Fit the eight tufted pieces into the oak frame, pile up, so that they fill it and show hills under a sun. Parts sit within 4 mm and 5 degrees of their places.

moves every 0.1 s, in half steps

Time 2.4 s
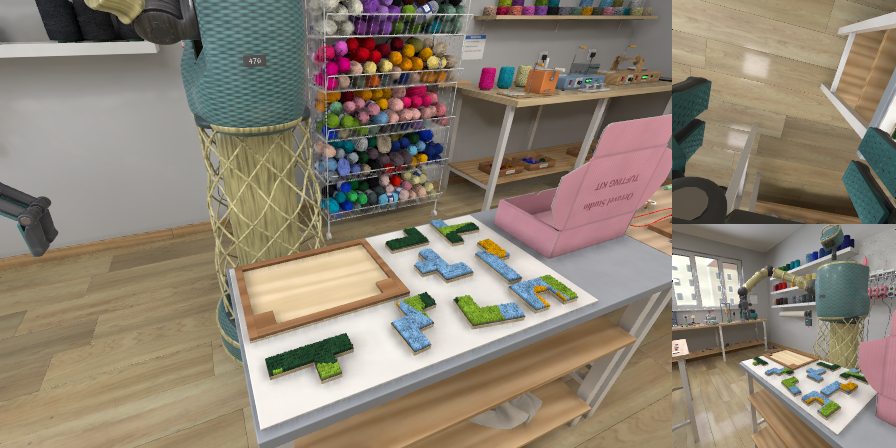C530 R391558336500600500595500530112e322437411

hold
R502498500 B500500503
B500500511
B500500523
B500500535
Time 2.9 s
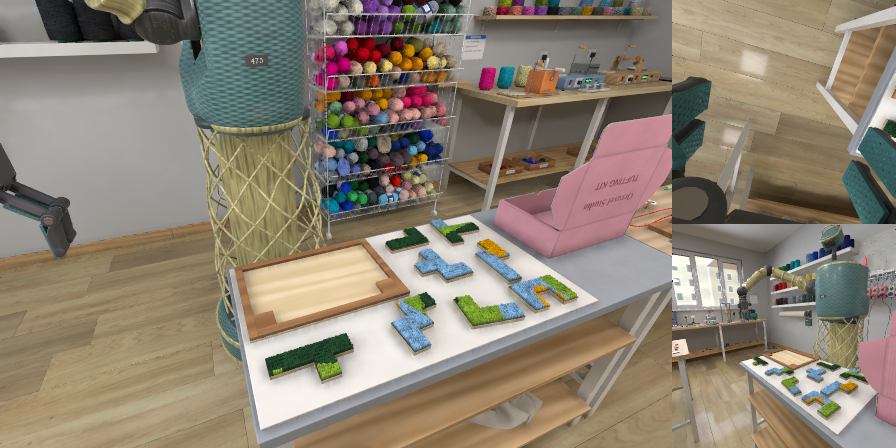C530 R401558334500600500594500534112e327437408

R506500501 B500500545
R506500501 B500500554
B500500562
R504498500 B500500569
B500500574
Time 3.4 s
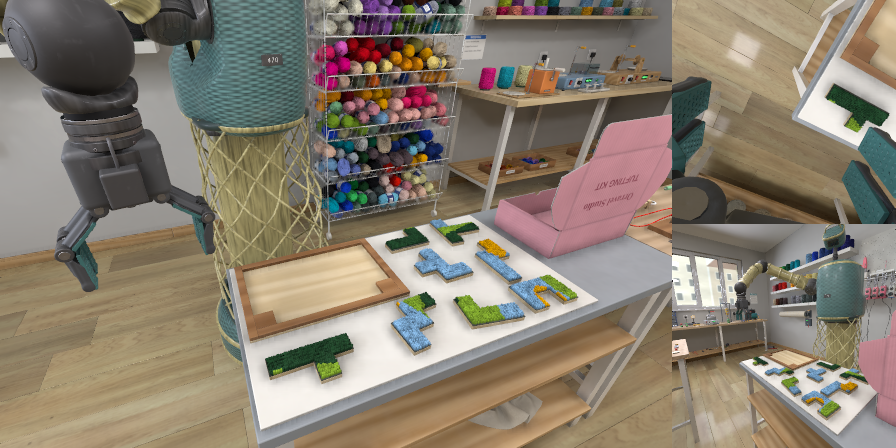C530 R449558333500600500584500554112e359437389

B500500578
B500500579
R502498502 B500500579
B500500576
B500500573
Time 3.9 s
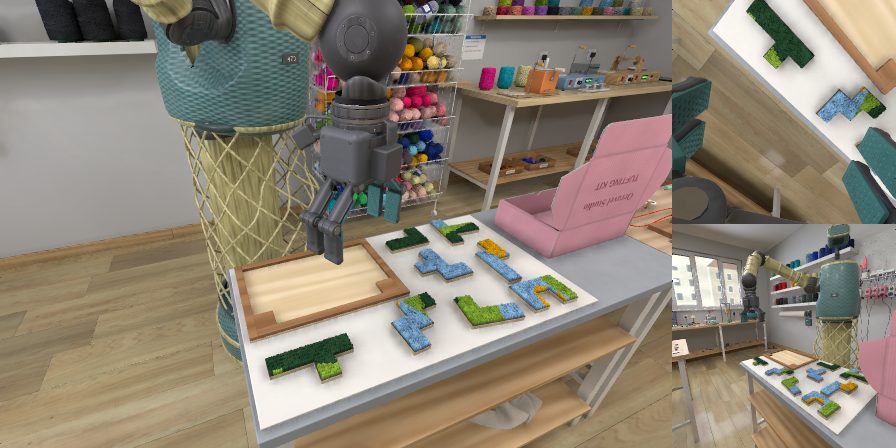C530 R511558347500600500565500576112e408437375

B500500568
B500500560
R498498502 B500500552
B500500543
R496498500 B500500533
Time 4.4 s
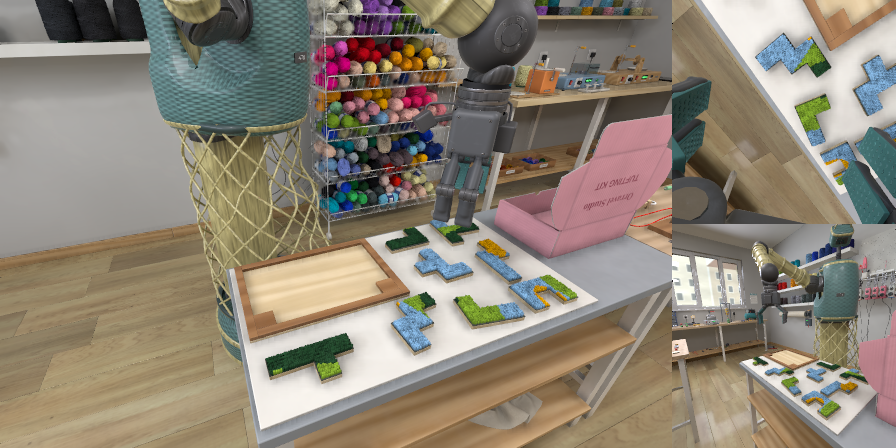C530 R547558366500600500549500587112e446437374

B500500521
R496500500 B500500510
R496500498
hold
R500498502
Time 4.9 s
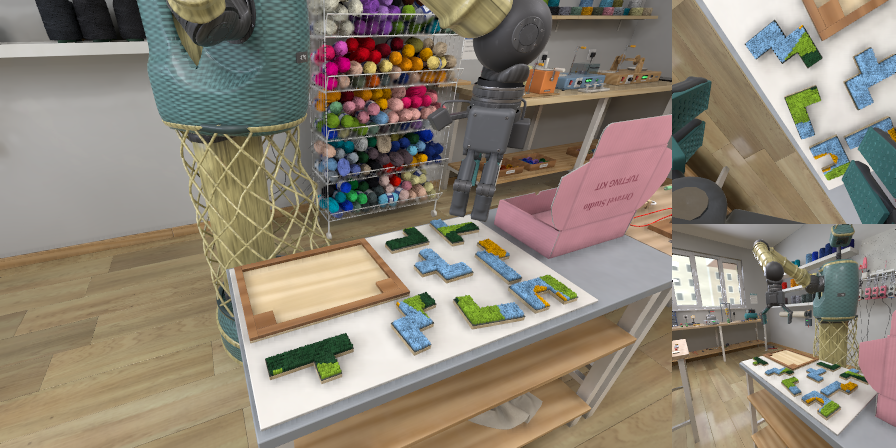C530 R553558370500600500546500589112e452437374

hold
R500498502
hold
hold
hold
hold
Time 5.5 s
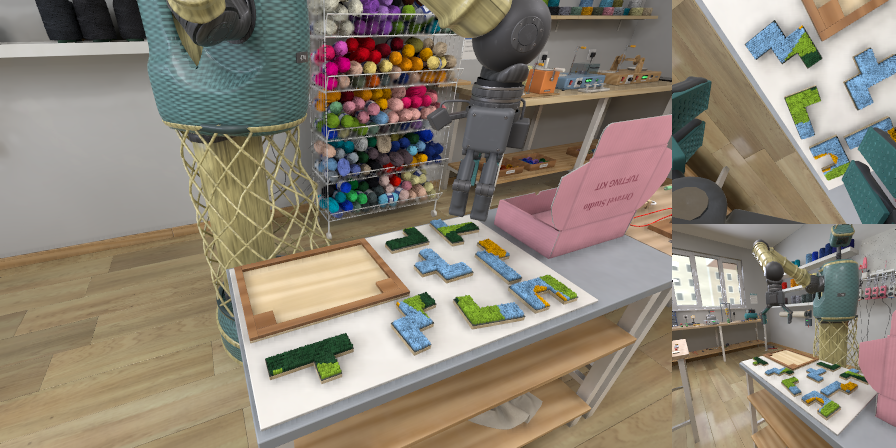C530 R553558370500600500546500589112e451437374

R506508503500512500490
R512520503500528500480
R522538505500552500500
R531554508500572500484e566504518
R535560508500582500500e578504524
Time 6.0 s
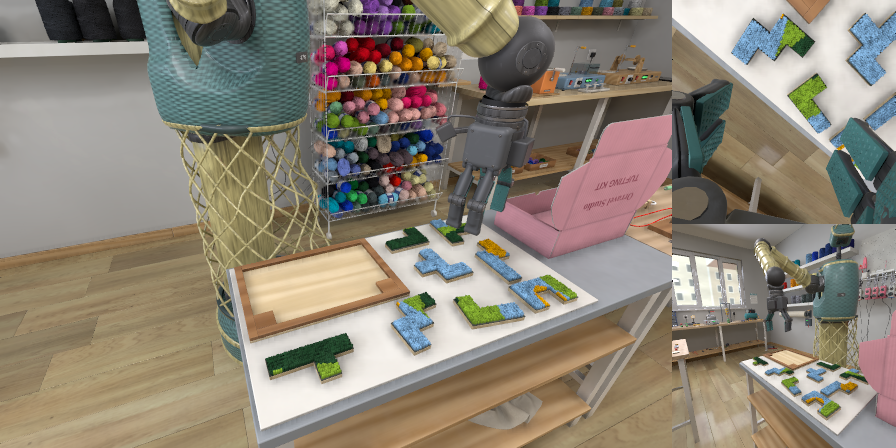C530 R558566371500600500574500567083e461438376

R537560509500586500489e577508526
R535560508500586500500e577512528
R533562508500586500489
R535560508498586498500
R537562509498586498490e576522534
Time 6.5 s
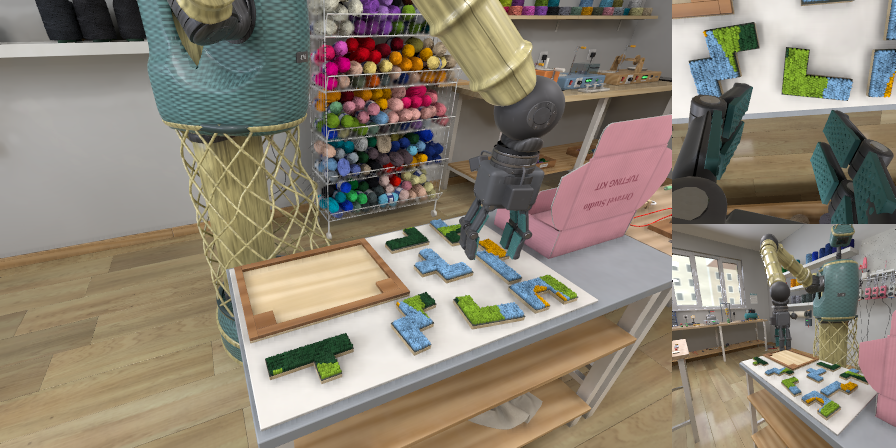C530 R567583373500600500600500492062e482442384

R537560509500586500500e578524538
R537562509500588500500e576530538
R535560506498586500500e572534537
R535564508498586498500e563544530
R533566508500584498500e544554516
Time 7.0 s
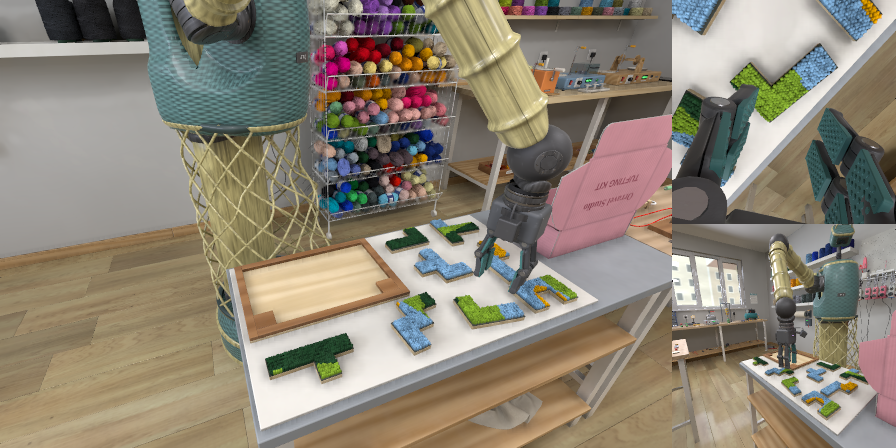C530 R577600375500600500562500422053e501451394

R531566508500578500500e534566504
R524560505500558500500
R514550504500538498500e520546502
R508530503498520498500e504528497
R502510500e495516491
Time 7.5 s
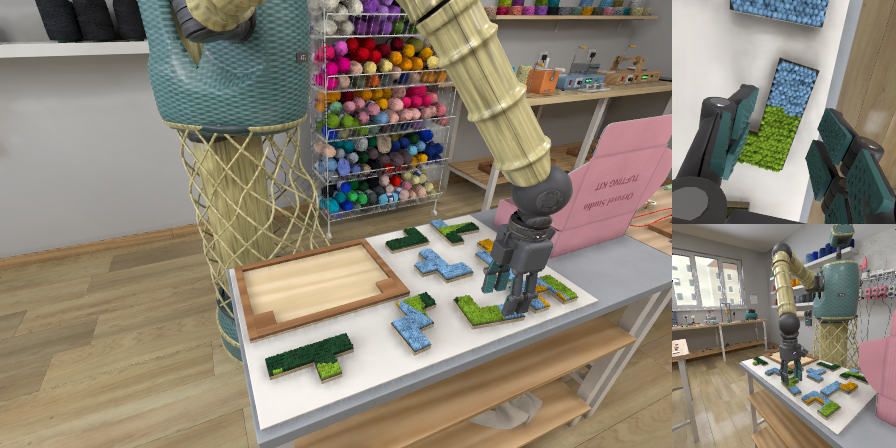C530 R583615376500600500519500402053e508465394

R498502500
hold
hold
hold
hold
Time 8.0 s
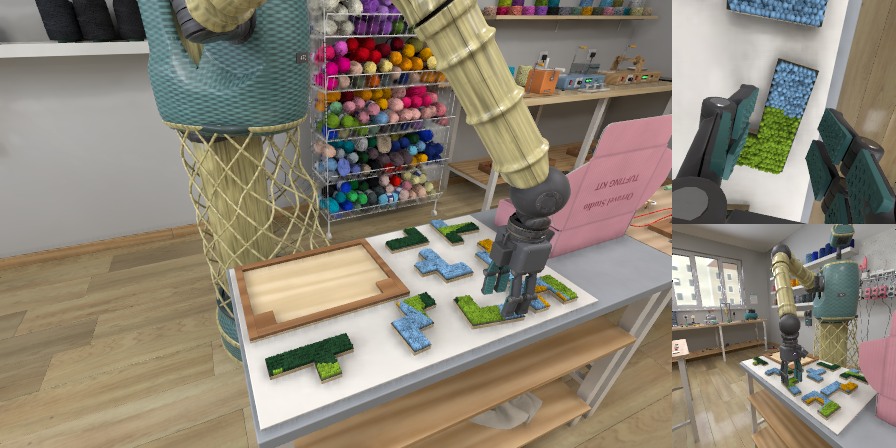C530 R583615376500600500519500402053e507466394

R500498502
R500496502
hold
hold
hold
R500512500
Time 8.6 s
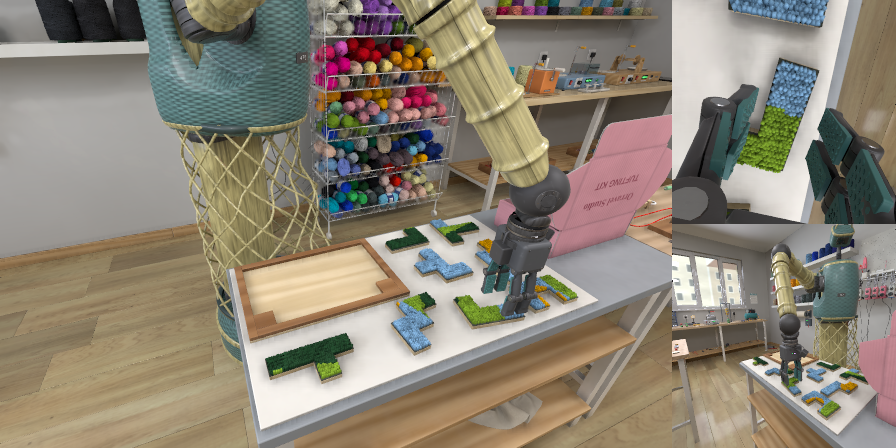C530 R583615376500600500519500402053e507465394

R498524500502500500500
R498530500
R500530500
R500522502
R500512502498500500474
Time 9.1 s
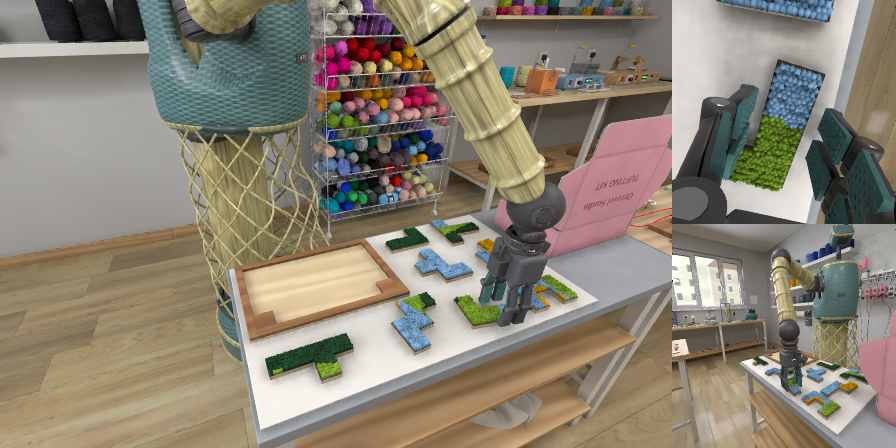C530 R583622376500600501519501402053e508472393

hold
hold
hold
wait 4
R500498500
R500490500
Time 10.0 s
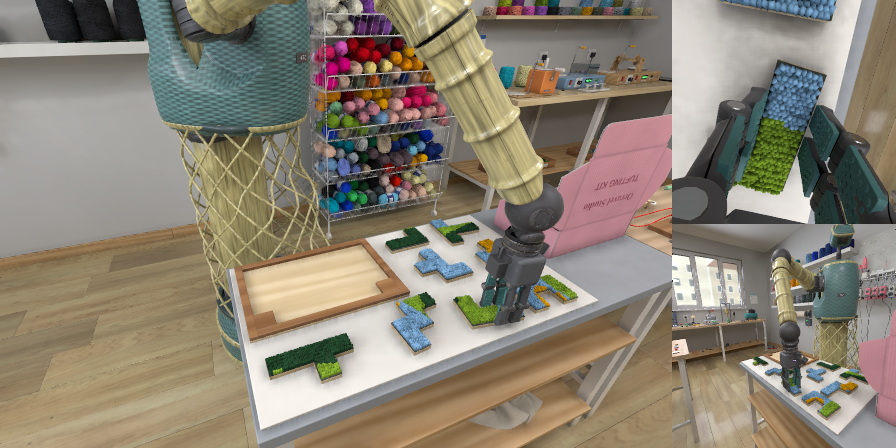C530 R583622376500600500519500402038e508472393

R500480500
R500466502
R498458502e494466501
R484460502502506502500e490460501
R461470505502512502500
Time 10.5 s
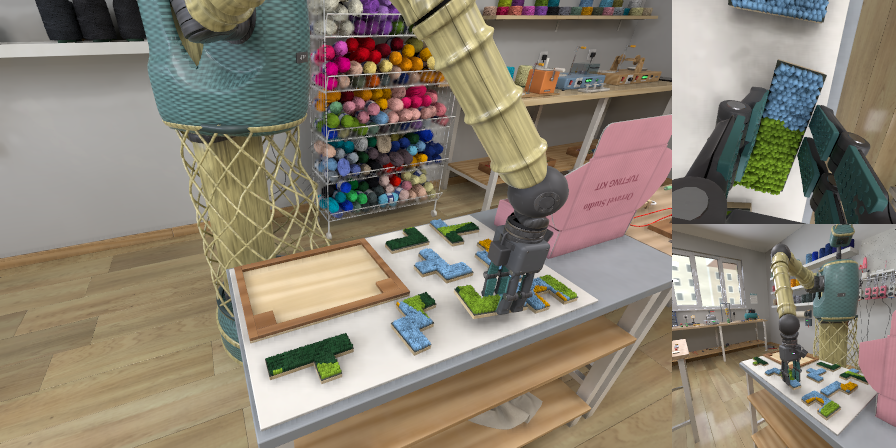C530 R581614376500600500517500402038e506464393

R428476509500522500500
R400482514500532500500
R381486516500538500500e471430503
R379492515500538502500e477438507
R379496513500538502500e479446507
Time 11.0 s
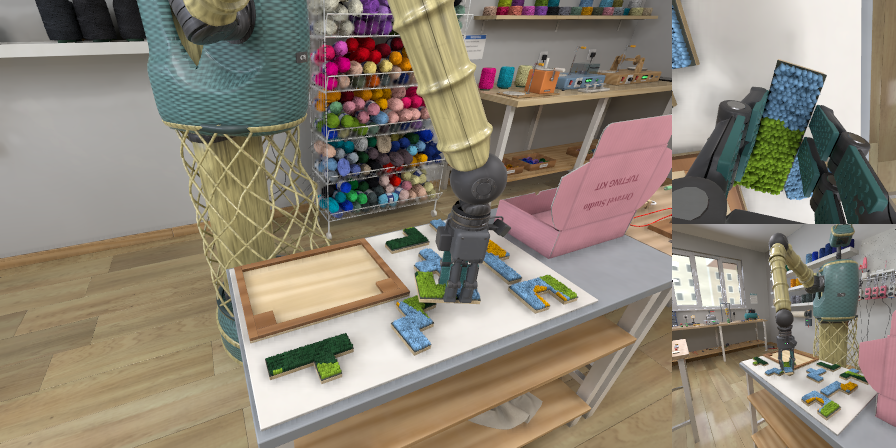C530 R555610379501600500489500401038e498447393

R379498513502538502500e468456496
R379498513502538502500e470462496
R375500515502540502500e479464504
R379498515500538502500e487468508
R381498516500538502500e482474502
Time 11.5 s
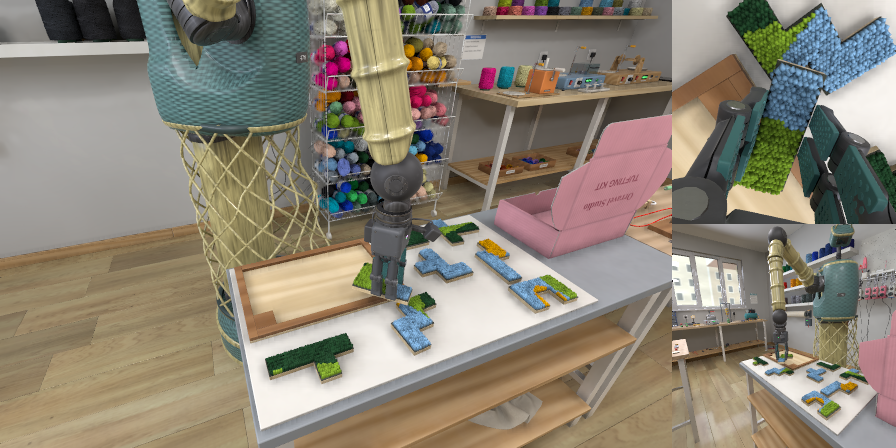C530 R522610382501600500454501411038e492436394

R381500516500538502500e482480498
R377500513500538502500e484484498
R377500513500538502500
R379500515500538502500
R381500516500538502500
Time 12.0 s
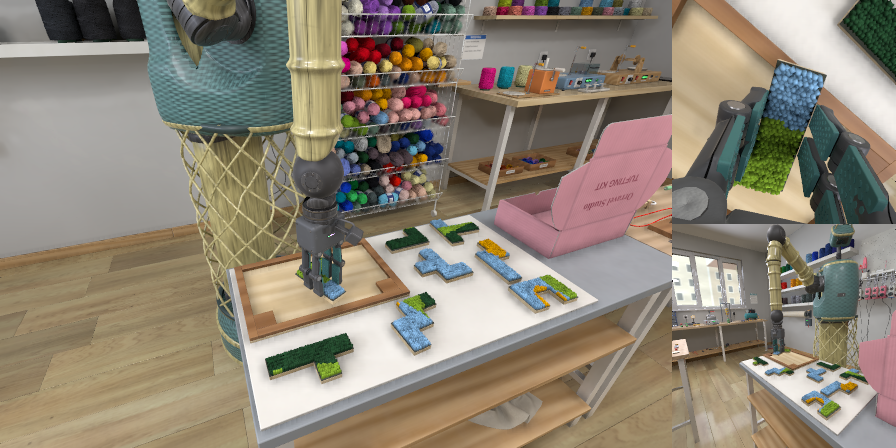C530 R489610386501600500425500434038e487432393

R381506516502538502500
R381512514502538500500
R388518512500536500500e475528471
R414526510500526502500
R449530508500516502500
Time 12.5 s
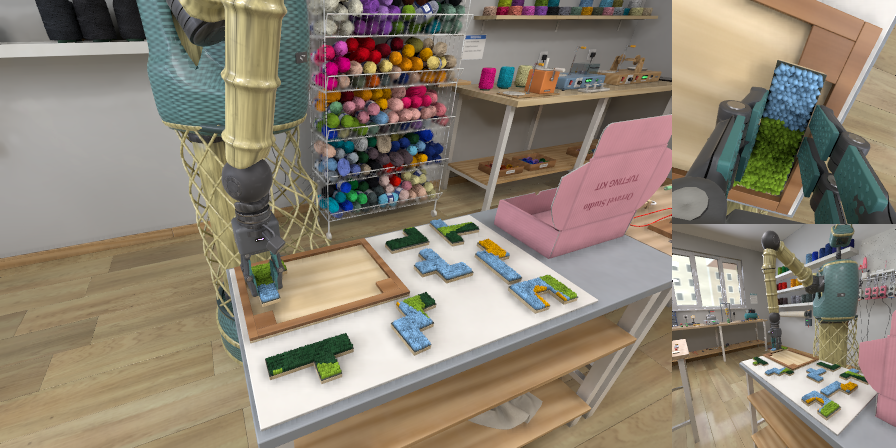C530 R459614389501600501408501461038e480438385

R477522505500508502500
R492512503
hold
hold
hold
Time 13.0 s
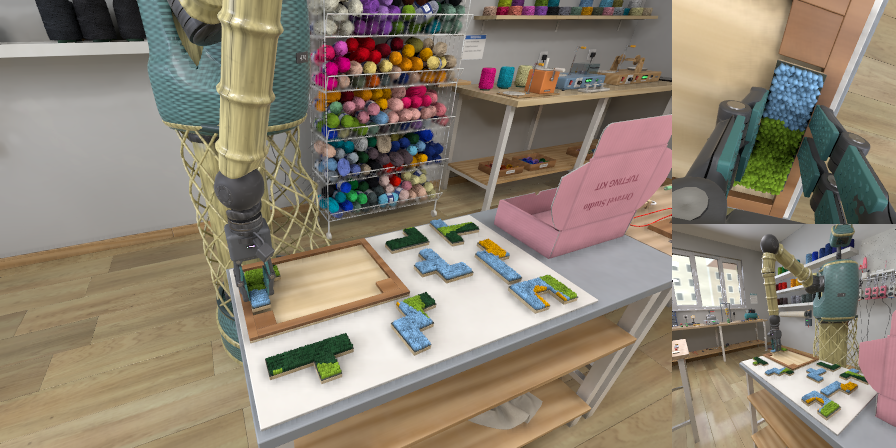C530 R456617390500600501407500464038e481442383

hold
hold
R504500500
R504502502
R504506502
R502510500
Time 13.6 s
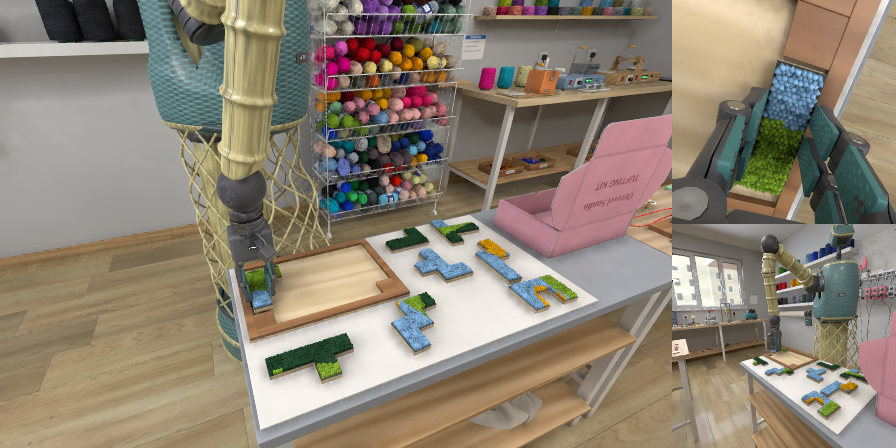C530 R457618390500600501407500464038e482443384

R498510498
R496508498
R498506498
R500506500
hold
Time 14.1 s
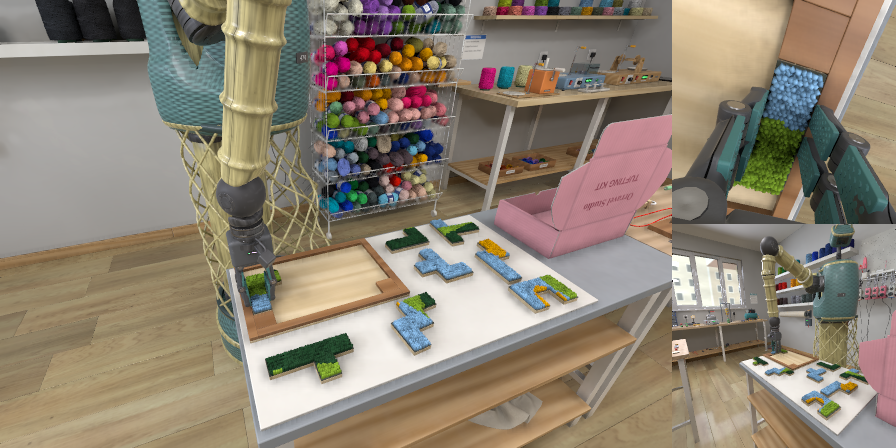C530 R456621389500600500407500464038e482446383

hold
R500500500500500500510
R500500500500500500509
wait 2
R500498502
hold
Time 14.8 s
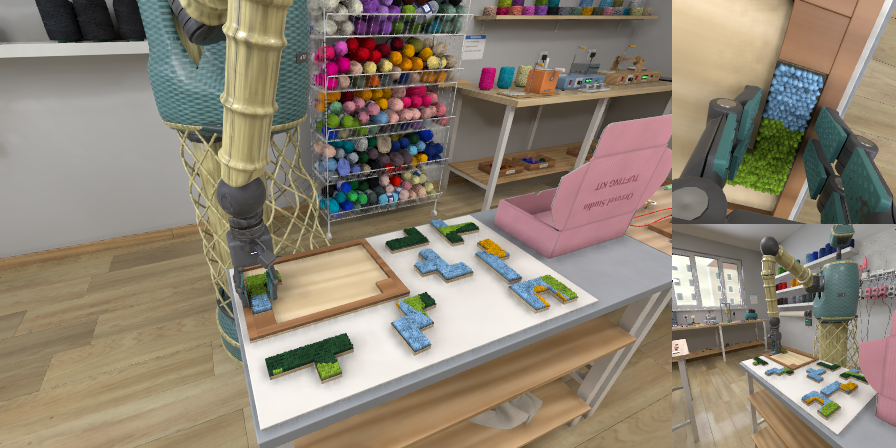C530 R456621389500600500407500464047e482446383

hold
R500488500
R502474500500500500511
R509462491498490500500
R519458480498474500521
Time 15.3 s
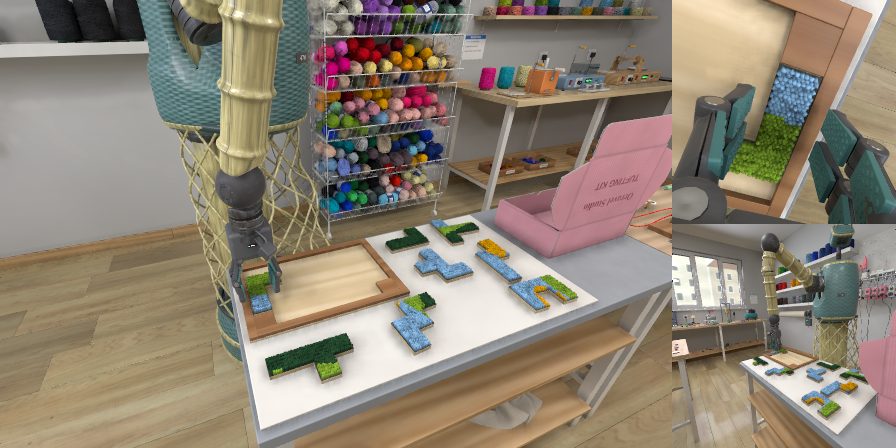C530 R458615388500600500409500459062e481441384

R539466461500450500500
R556482438500428500513
R564494425500418500500
R568498424500414500513
R566498425500416500500e366512441
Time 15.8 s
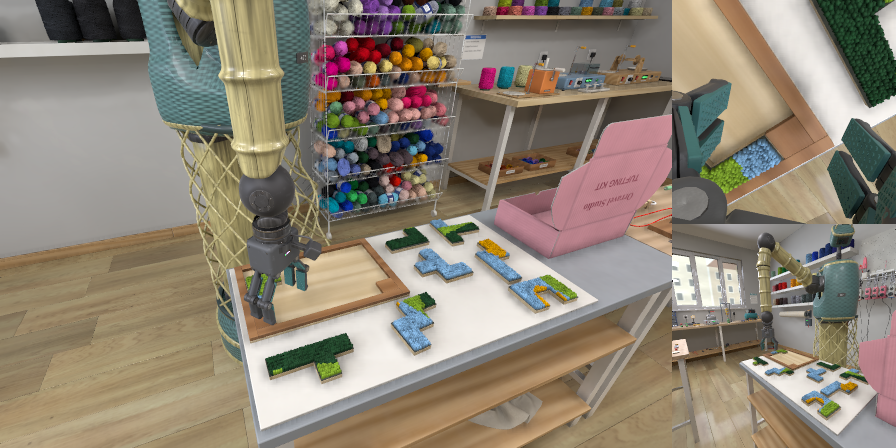C530 R473611370500600500457500410092e467434381

R561498429500420500500e356530440
R561500431500420498500e369548448
R565504427498418498500
R558510437498426498500
R540520455500446500500
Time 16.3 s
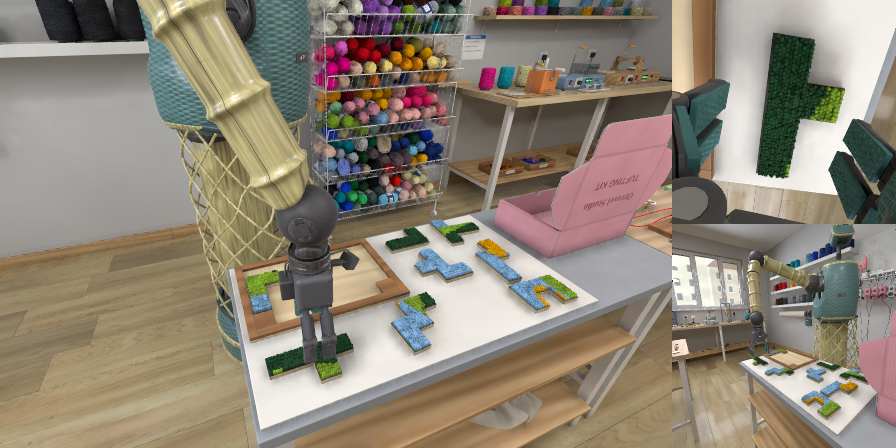C530 R490613352500600501527501404092e435448367

R523524475500470500500
R511518491498488498500
R504506500498496498500
R500500504
hold
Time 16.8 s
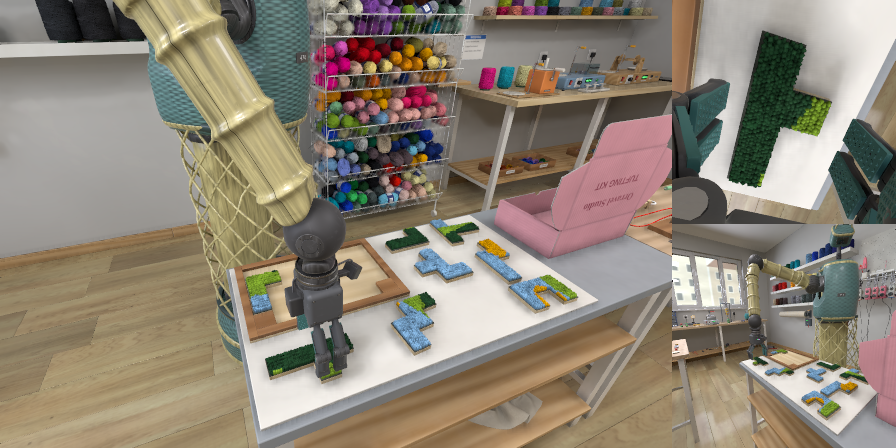C530 R491616350500600500536500407092e434454365

R500500502
hold
hold
hold
R501498504
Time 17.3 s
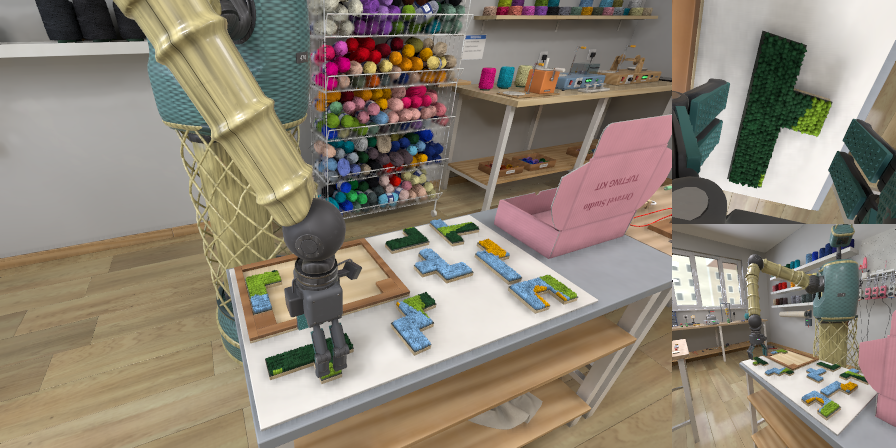C530 R491616350500600500536500407092e434454365

hold
hold
hold
R500510500
R500522500
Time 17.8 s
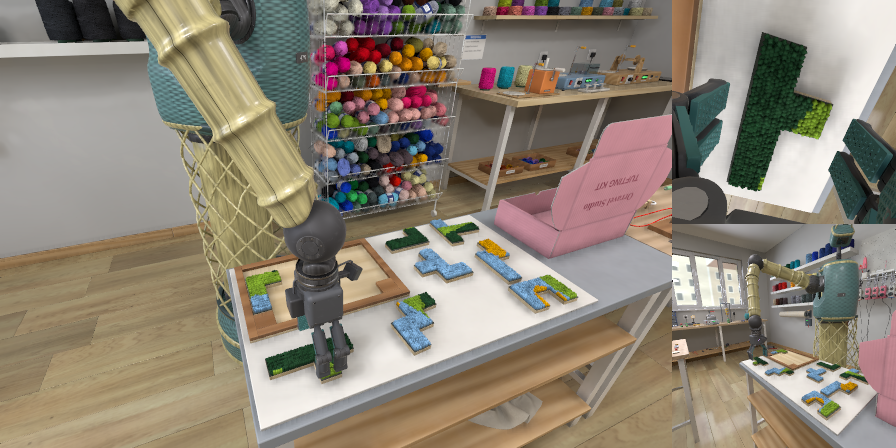C530 R492618350500600500536500407092e435455365

R500530500
R500530500
R500522500
R502510502
R500502502
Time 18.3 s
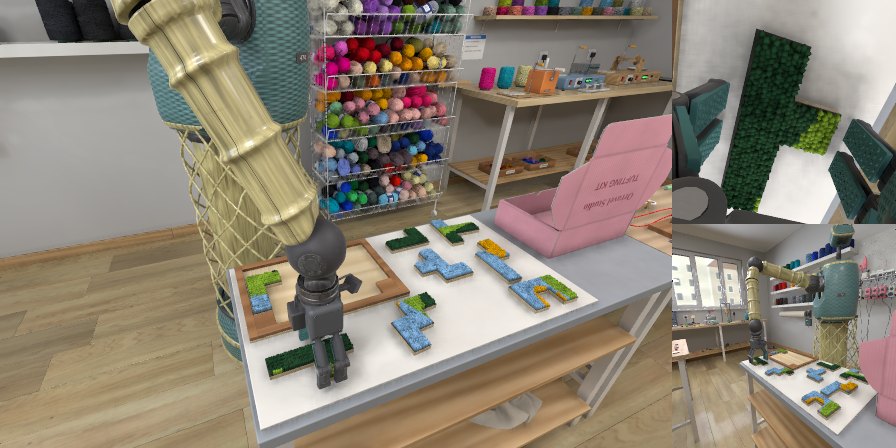C530 R492624350500600500536500407092e438460364

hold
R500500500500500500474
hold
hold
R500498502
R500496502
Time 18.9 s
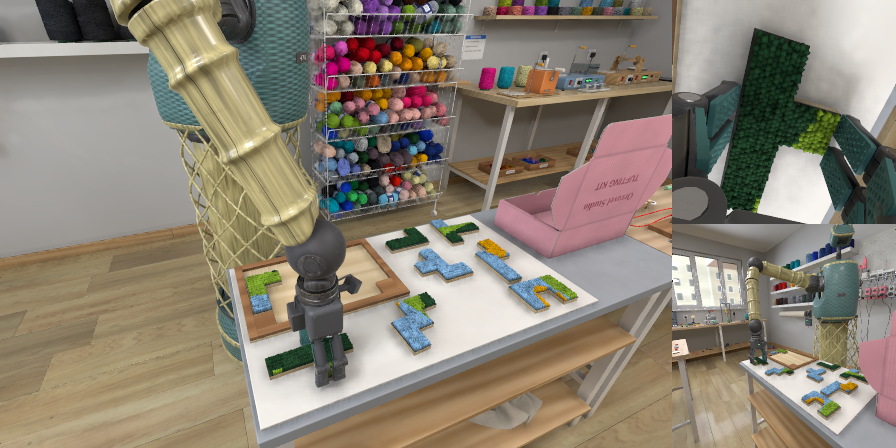C530 R492624350500600500536500407078e437460364

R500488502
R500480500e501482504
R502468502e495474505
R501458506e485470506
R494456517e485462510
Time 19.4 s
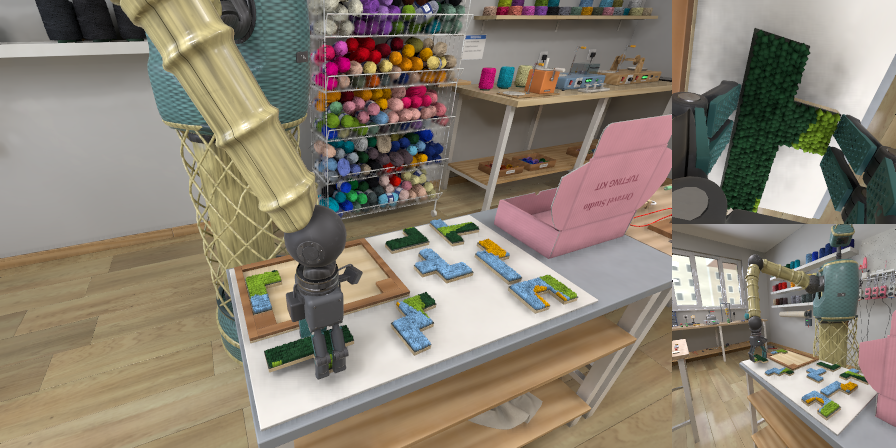C530 R492618350501600500536500407079e436454365

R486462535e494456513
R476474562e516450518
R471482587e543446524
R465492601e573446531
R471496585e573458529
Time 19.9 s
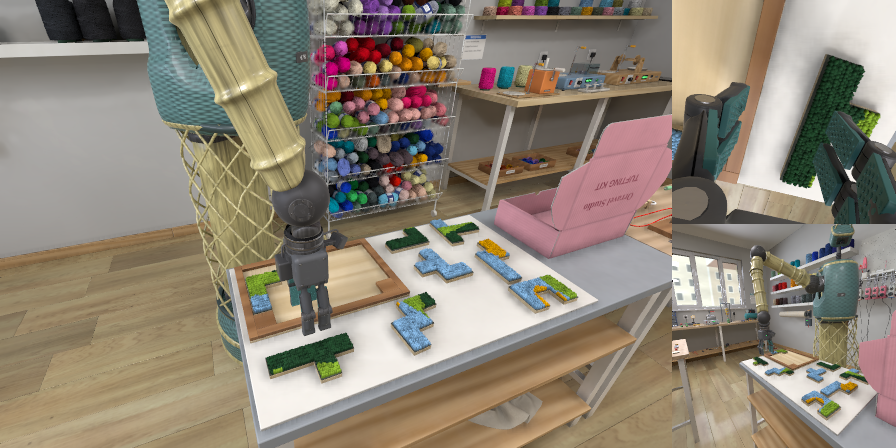C530 R485611367501600500536500407066e444440371

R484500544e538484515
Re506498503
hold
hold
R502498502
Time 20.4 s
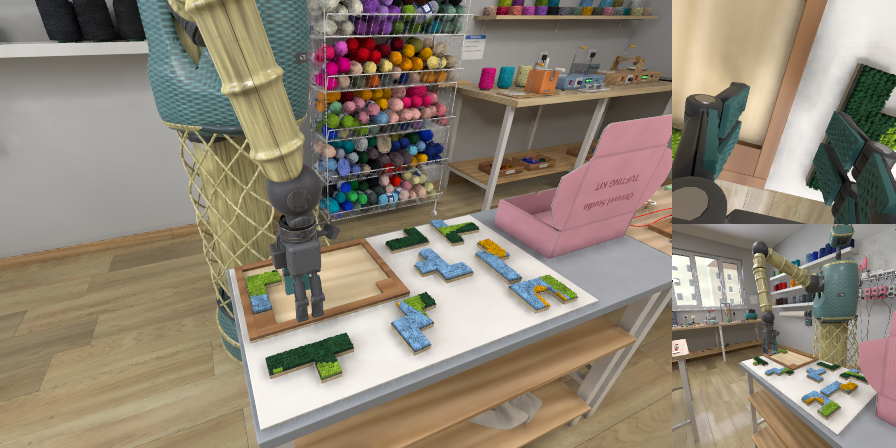C530 R483612373500600500536500407066e449438373

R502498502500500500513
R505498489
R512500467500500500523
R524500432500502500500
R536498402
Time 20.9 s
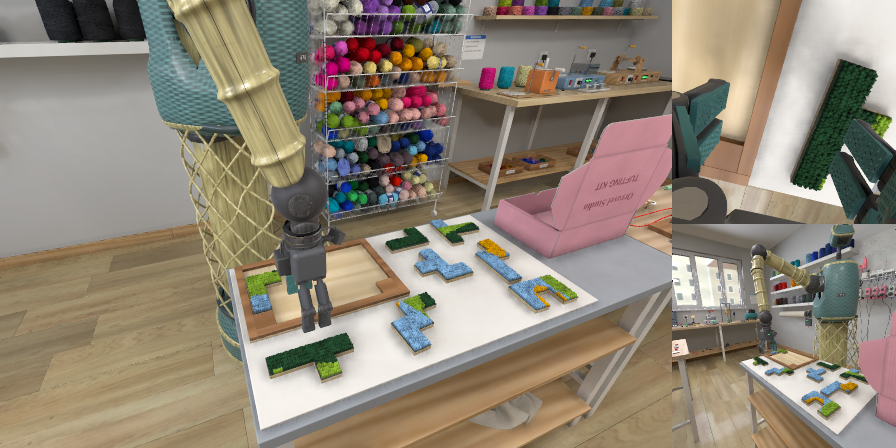C530 R486611365500600500535500406092e441442370

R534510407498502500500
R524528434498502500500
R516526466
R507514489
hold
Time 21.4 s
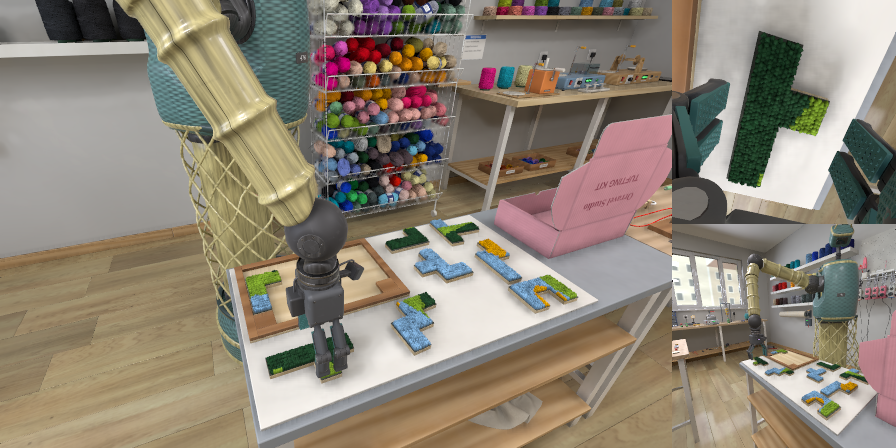C530 R492616350500600501534500406092e435453365

hold
hold
hold
hold
hold
